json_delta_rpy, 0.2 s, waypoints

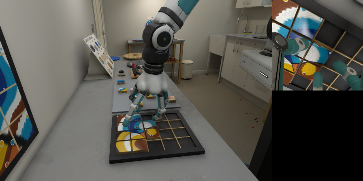R 534 245 67, 11 -1 -99, -99 13 -11, 55, tips 0 -36 147, 110 -36 132, 21 29 147, -21 29 146, -112 -36 130. Camera 451 714 364, 23 -88 -41, -97 -24 -4

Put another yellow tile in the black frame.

{"arm": {"position": {"x": 27.2, "y": -50.7, "z": 4.1}, "rotation": {"roll": 1.9, "pitch": 2.7, "yaw": -25.1}, "thumb": {"thumb_x": 0.0, "thumb_y": 0.5, "thumb_z": -0.1}, "index": {"index_x": 3.2, "index_y": -1.0, "index_z": -3.2}, "middle": {"middle_x": -0.6, "middle_y": -0.5, "middle_z": -0.1}, "ring": {"ring_x": 0.3, "ring_y": -0.4, "ring_z": 0.0}, "little": {"little_x": 0.0, "little_y": -0.1, "little_z": 0.0}}}
